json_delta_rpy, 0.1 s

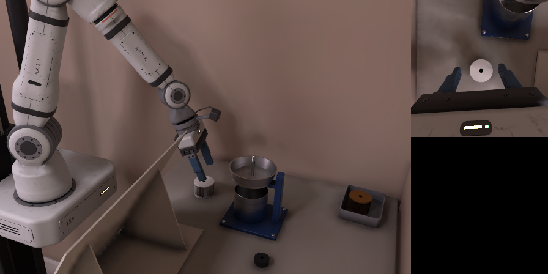R 468 177 920, 36 7 -93, 16 -99 -1, 76. Base. Camera 846 -726 1499, -35 83 -44, 92 39 1

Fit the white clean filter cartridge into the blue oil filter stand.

{"arm": {"position": {"x": -0.2, "y": 0.1, "z": -0.9}}}
